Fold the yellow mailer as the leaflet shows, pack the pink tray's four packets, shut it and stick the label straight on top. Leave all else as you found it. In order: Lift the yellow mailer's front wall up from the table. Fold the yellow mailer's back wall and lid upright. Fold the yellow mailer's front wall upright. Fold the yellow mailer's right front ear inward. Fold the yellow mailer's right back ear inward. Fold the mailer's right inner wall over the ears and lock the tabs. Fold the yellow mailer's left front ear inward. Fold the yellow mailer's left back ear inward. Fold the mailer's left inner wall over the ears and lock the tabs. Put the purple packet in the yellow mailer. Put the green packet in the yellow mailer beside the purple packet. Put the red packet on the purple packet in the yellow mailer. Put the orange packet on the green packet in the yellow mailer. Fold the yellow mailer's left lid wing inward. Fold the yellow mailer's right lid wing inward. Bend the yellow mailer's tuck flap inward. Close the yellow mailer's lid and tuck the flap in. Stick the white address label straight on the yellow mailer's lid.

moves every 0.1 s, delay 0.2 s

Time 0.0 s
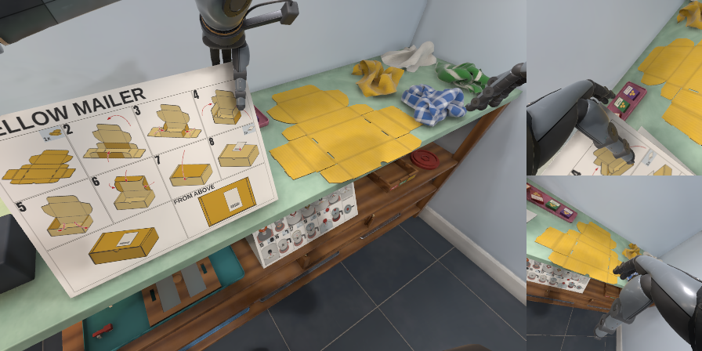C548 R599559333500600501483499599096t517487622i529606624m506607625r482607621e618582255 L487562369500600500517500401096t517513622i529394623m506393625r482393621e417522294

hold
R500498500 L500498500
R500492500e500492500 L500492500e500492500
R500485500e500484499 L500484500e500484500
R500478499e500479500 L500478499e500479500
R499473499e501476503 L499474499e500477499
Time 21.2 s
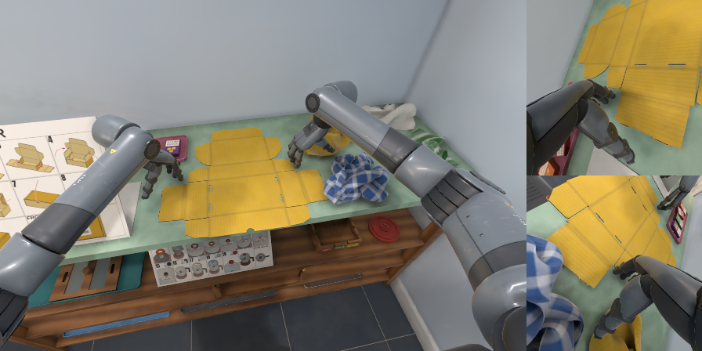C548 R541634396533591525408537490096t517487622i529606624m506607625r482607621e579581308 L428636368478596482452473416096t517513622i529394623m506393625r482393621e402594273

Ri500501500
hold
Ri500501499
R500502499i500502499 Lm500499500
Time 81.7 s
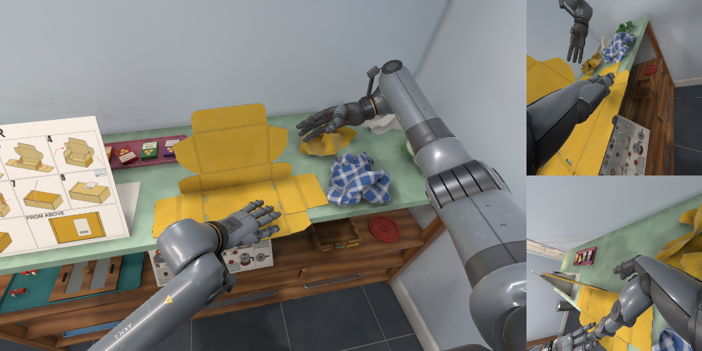C548 R537604385429529436452546574096t517487622i529607623m506607625r482607621e583581306 L491640318510599512433515427027t557397574i533357596m506349604r478356597e407617233

R503512471526476493500 L500505468499509500500
R504512476526477493500 L502515478499504500500
R506513479528475492500 L504529489500497499500
R507512482530474492500 L506535495501492499500
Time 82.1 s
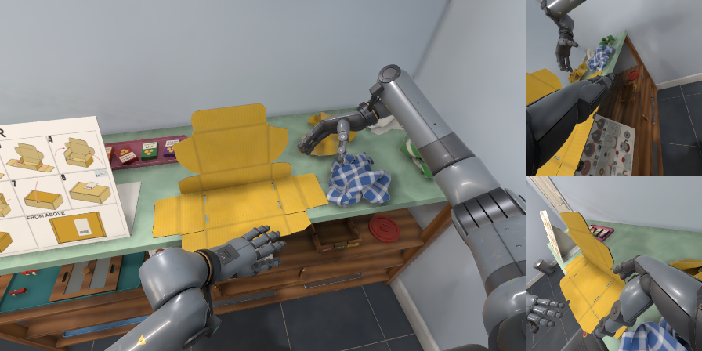C548 R539610372456560434432525569096t517487622i529607623m506607625r482607621e590585300 L490642305511599510424515436028t557397574i533357596m506347601r478356597e402614226

R507510486531473492500 L506533498502491499500
R506508491530473492500 L504524499502493499500
R505506495530473492500 L502515499
R497505498527475492500 L501508500
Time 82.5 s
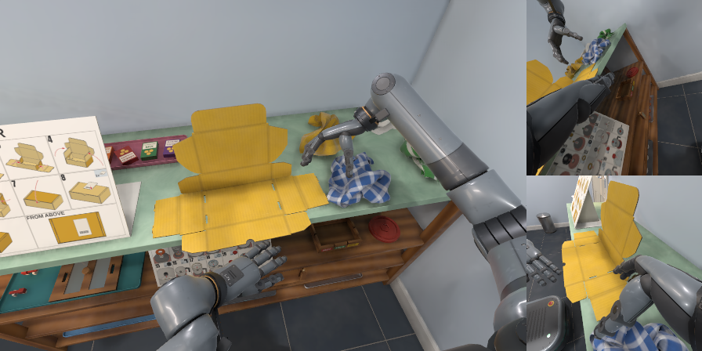C548 R543617365491592461410509542096t517487622i529607623m506607625r482607621e598587292 L493656301511599512431517429028t557397574i533357596m506347601r478356597e409617215

R484504499521478491500 L501504501
R468505498513482489500 L500503500
R452507497506486488500
R442509496501488487500
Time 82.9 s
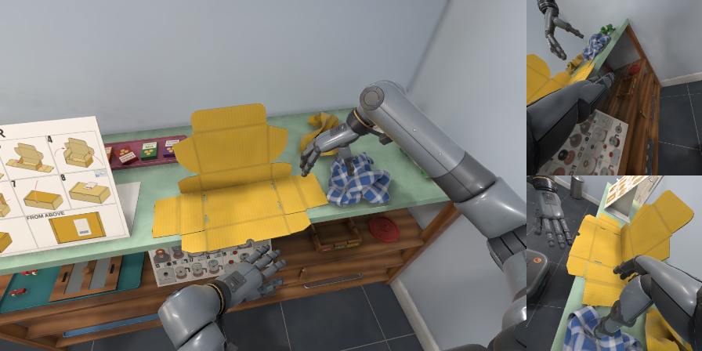C548 R542619365510599494402511514096t517487622i529607623m506607625r482607621e599587290 L493659301512598513432517429028t557397574i533357596m506347601r478356597e409618214

R440509495500488486500
R448510495500490488500
R460513496501493492500
R474518497501496496500 L500499504
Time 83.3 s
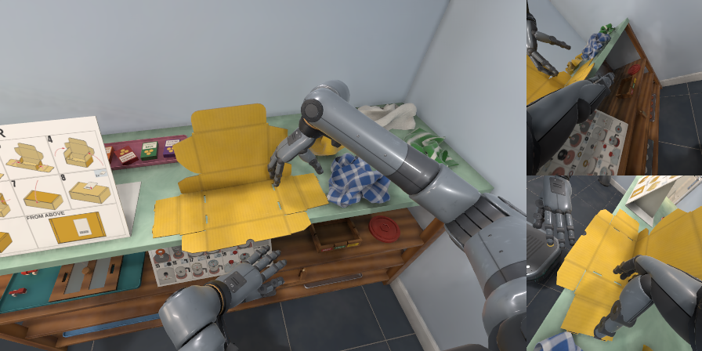C548 R518623364532595502405532494096t517487622i529607623m506607625r482607621e582587304 L493659301512598513432517429028t557397574i533357596m506347601r478356597e410618213

R485523498 L498499512
R493523499 L496499519
R498519500500500500500 L495499522
R500512500 L495499518r500501501
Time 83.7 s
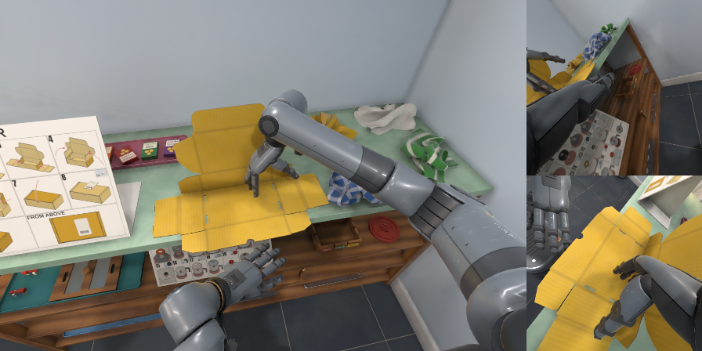C548 R508630364537593504408538489096t517487622i529607623m506607625r482607621e575588306 L493659304512598513432518429028t557397574i533357596m506347601r478356597e409618216

L497498511r500499499
Rm500503500
Rm500505500 Lr500497498
Lr500498498
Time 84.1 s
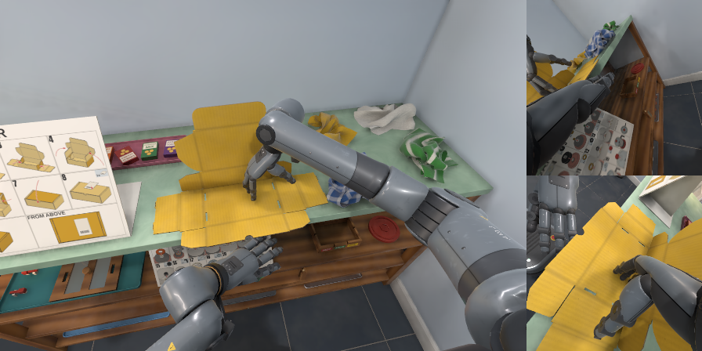C547 R507634365536593506407536490096t517487622i529607623m506604624r482607621e575590306 L491659310512598514432518429028t557397574i533357596m506347601r478358599e409618222

Rm500506500 Lr500498498
hold
Rm500507500
Lr500497496
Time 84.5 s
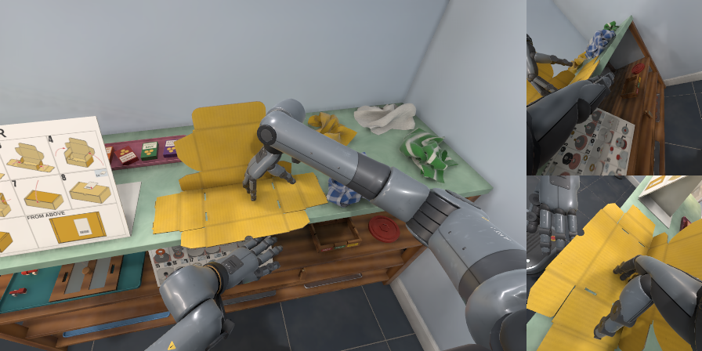C547 R507634365535593505407536490096t517487622i529607623m506604624r482607621e575590306 L491659311511598514432518429028t557397574i533357596m506347601r478357599e408618222

Rm500508500
R502509499m500508500 L494496502499501499500r500497496
R502512499m500509500 L487491501499502499500r500497495
L486485501499502500500
R502512499m500510500 L492481500r500496494
Rm500511499 L497477501
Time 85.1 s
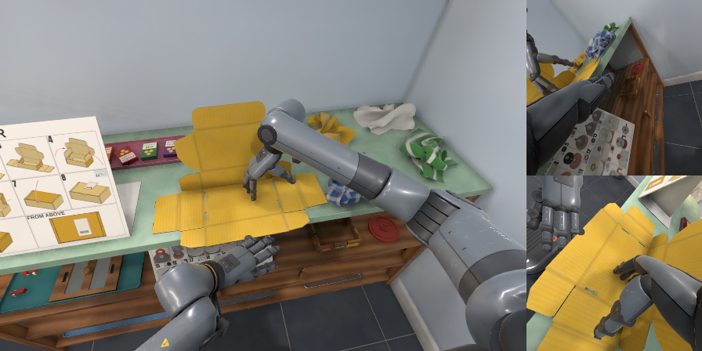C547 R507634365534594506407535490096t517487622i529607623m506604625r482607621e575590306 L488657311512598513430518430028t557397574i533357596m506347601r478358600e404616224

Rm500513499 L499476503r499495492
Rm500514499 L500477507r499494491
L499479512r499494490
R502512499m500515498 L497482517r499493489
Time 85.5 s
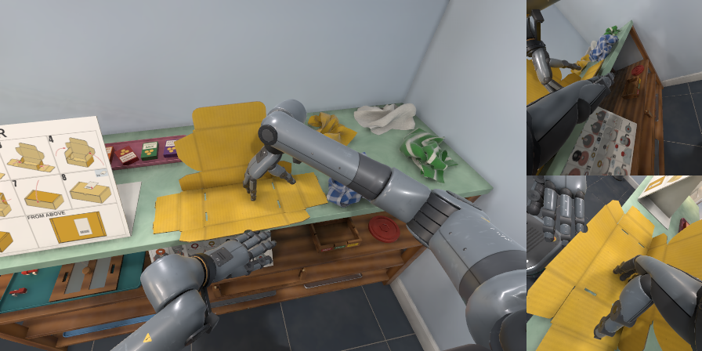C547 R507634365534594506407534490096t517487622i529607623m506603625r482607621e575590306 L486649310512599512430516430028t557397574i533357596m506347601r479359602e402614225

Rm500515498 L496485520r499493488
Rm500516497 L495489522r499492487
Rm500516497 L495492524500500500500r499490486
Rm500517497 L494497525498500502500r499490486
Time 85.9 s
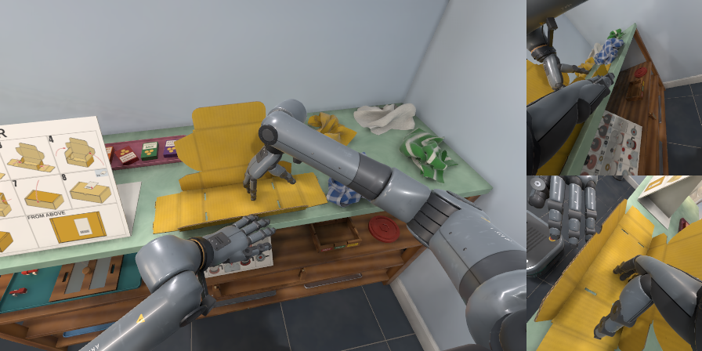C547 R507634365534594506407534490096t517487622i529607623m506604625r482607621e575590306 L486642316512599512430516431028t557397574i533357596m506347601r478358598e401614232

L493501526497499503500r500496495
Rm500517497 L494505523497499502500r500500502
L495507518497499502500r501504509
Rm500518496 L496507513r501505509
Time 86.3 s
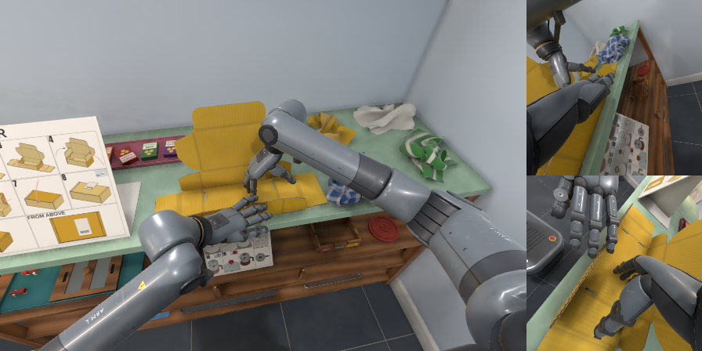C547 R507634365534594506407534490096t517487622i529607623m506605625r482607621e575590306 L484639325509599510429514431028t557397574i533357596m506347601r477349584e401612242

Rm500519496 Lr501505508
L498505503498499501500m500500501r501505508
Rm500519496 Lr501505508
Lr501505507
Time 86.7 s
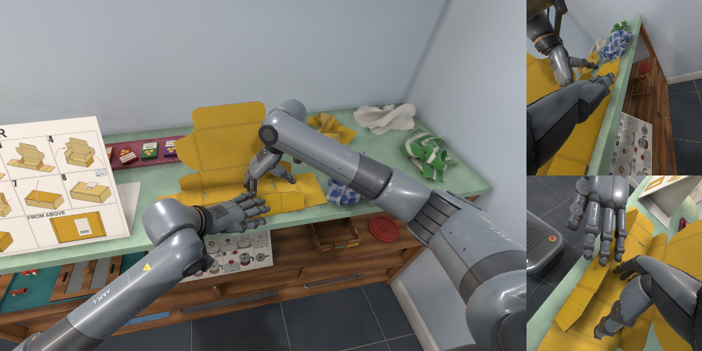C547 R507634365534594506407534490096t517487622i529607623m506605625r482607621e575590306 L483640330508599509429512431028t557397574i533357596m506348602r478351590e401611245

Lm500498498r501506508
Rm500520495 Lm500499499r501506508
Lm500499498r501507508
Lr501507509
Rm500520495 Lr501508509
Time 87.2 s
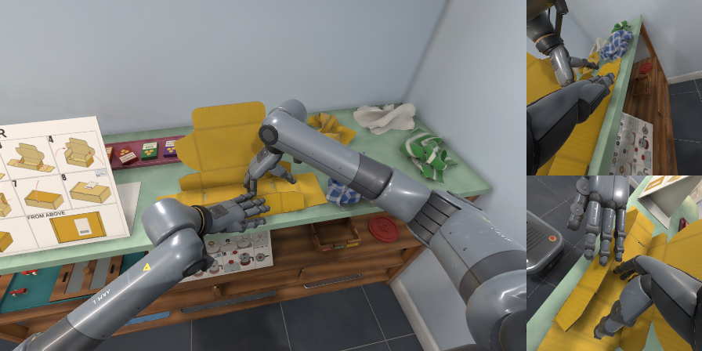C547 R507634365534594506407534490096t517487622i529607623m506606625r482607621e575590306 L483640330508599509429512431028t557397574i533357596m506348603r478352592e401611245

Rm500520495 L498506500m500498497
L498506498r501508509
Rm500521495 L500505489499499499500m500497495r501510510
L503504476501499498500m500497495r501510511
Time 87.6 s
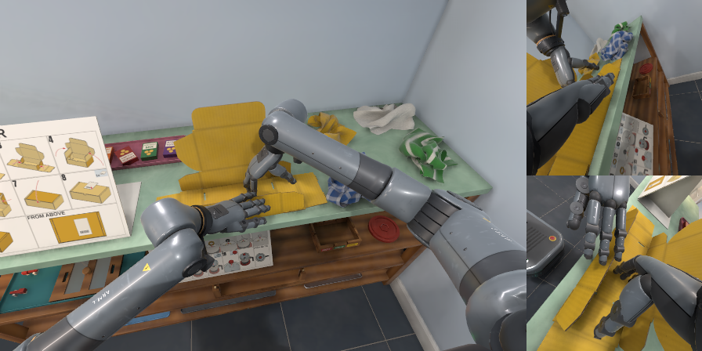C547 R507634365534594506407534490096t517487622i529607623m506606624r482607621e575590306 L483639330508599510429513431027t557397574i533357596m506349604r478353594e401611245

R500506498 L505508468501500498500m500497494r501511511
R500498498 L504514467500500498500
R498485497 L490513472498503499500
R498471496499500497500 L470507477497508501500m500497494
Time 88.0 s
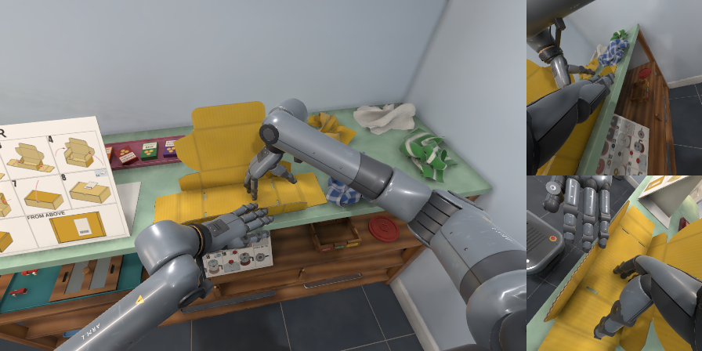C547 R507633364535594505407535490096t517487622i529607623m506614624r482607621e575590306 L485640319512598514429518432027t557397574i533357596m506350605r478358599e400613236

R495467493500510499500m500487503 L455502480497512502500m500496493r501505505
R492474489501524501500m500482504 L448500481497514502500m500496494
R490484485501532502500m500484504 L448495484497516503500m500497498r500502502
R488490483501534503500 L449488488497518503500m500499502
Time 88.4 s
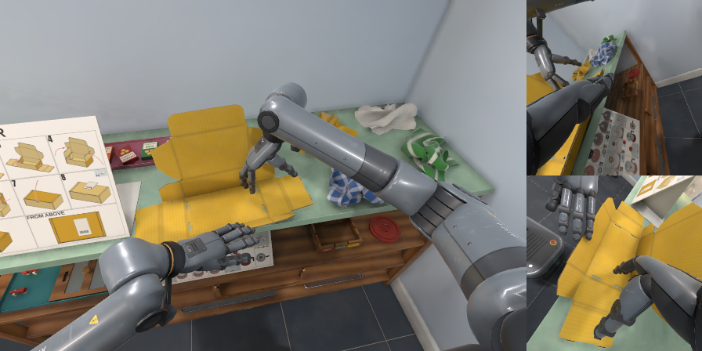C548 R506622361536593501407536499096t517487621i529607623m506619622r482607621e576587307 L472641309513599511420516442028t557397574i533357596m506348598r479362603e389603226

R486494483501533503500m500497501 L450482492497519504500m500501504r500496497e474435503
R486496482501533504500 L451479495497519504500m500501502r499495495
R486496482501534503500 L466484496498514502500m500502503r499495495
R486496482501533503500 L485492498m500501502r500497496
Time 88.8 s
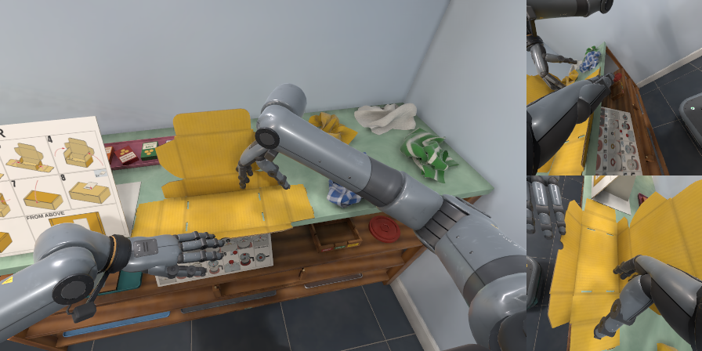C548 R499618352527595485419531550096t517487622i529607623m506608625r482607621e578593302 L448635304509599504406510468029t557397574i533357596m506346600r479359601e371569225

R486496482501533503500
R487496483501533503500 Lr500499499
R487496483501533503500
R487496482501533503500
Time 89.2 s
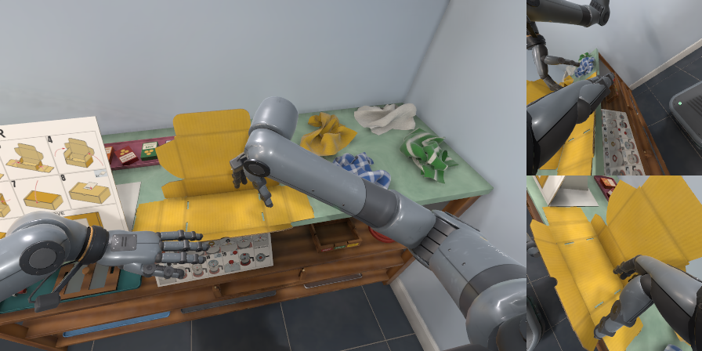C548 R494617346515596478447527581096t517487622i529607623m506607625r482607621e576597299 L444632304509600503404510473028t557397574i533357596m506347601r478356597e371566225

R491497487500524502500
R496499494500510501500
hold
hold
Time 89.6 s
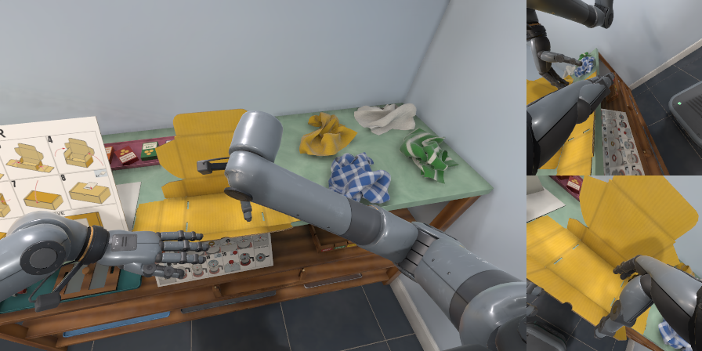C548 R489615340501597476482524595096t517487622i529607623m506607625r482607621e570603297 L444633304509600503404509473028t557397574i533357596m506347602r478356597e371566225

hold
hold
hold
R500499499
hold
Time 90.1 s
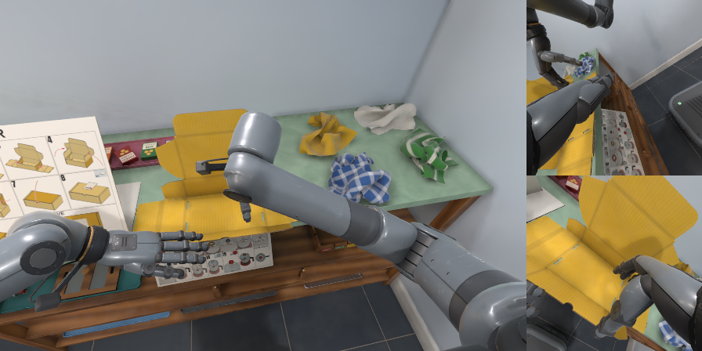C548 R489615339501597476482524595096t517487622i529607623m506607625r482607621e569603297 L444633304509600503404509473028t557397574i533357596m506347602r478356597e371566225

hold
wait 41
R500501501500498500500 L503502499500499500500
R502502504499488499500 L517514497500493499500
R504504508499477498500 L532526494501486498500
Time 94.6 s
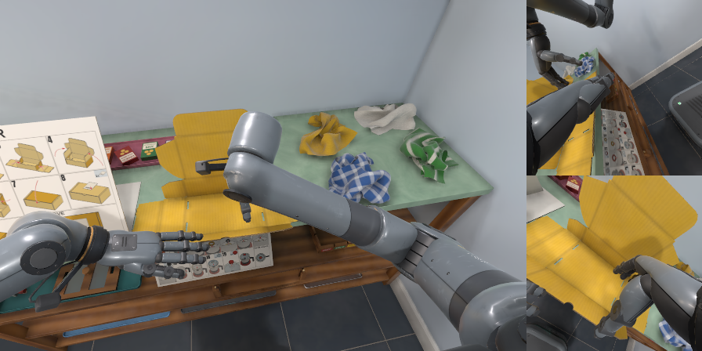C548 R489615339501597476481524595096t517487622i529607623m506607625r482607621e569603297 L444633304509600503404509473028t557397574i533357596m506347602r478356597e371566225

R505504511499472497500 L540531492502482497500
R506504511499471497500 L542531491503482497500
R505504510499471498500 L543531491503482497500e536567471
R505505510499471498500 L540529492503483497500e546565466
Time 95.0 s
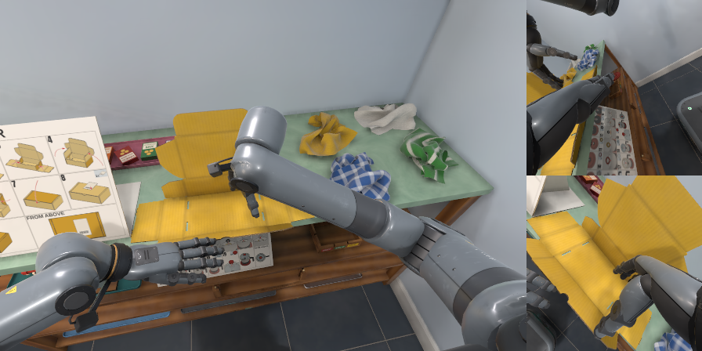C548 R490617342511596476457526586096t517487622i529607623m506607625r482607621e572600299 L455642302510599505410511457028t557397574i533357596m506347602r478355597e373577223

R505505510499471498500 L531522493502486497500
R506505510499471497500 L520514496501491498500
R506505510499471497500 L510508498501495499500
R505506511499471497500 L504505499
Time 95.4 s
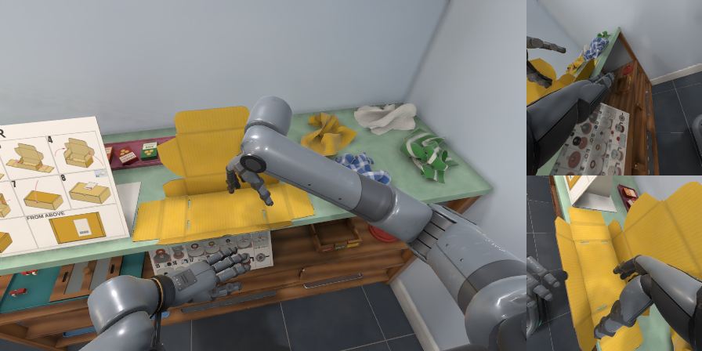C548 R493619348526595483422531555096t517487622i529607623m506607625r482607621e575594303 L471655298513599511425517436028t557397574i533357596m506347602r478356597e391603210

R505508510499470498500
R506510509499472498500 L500499500
R505513507499477498500 L500493502
R503517504499484498500 L500488505
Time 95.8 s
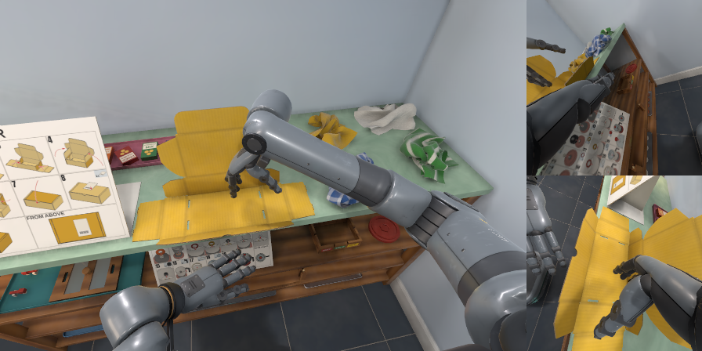C548 R496622352535594495408535516096t517487622i529607623m506607625r482607621e574590306 L473656298513598512427518434028t557397574i533357596m506347602r478356597e394605208

R501522501500491499500 L499484507
R500525500 L499482507
R500522500 L499485505
R500516499 L500491503
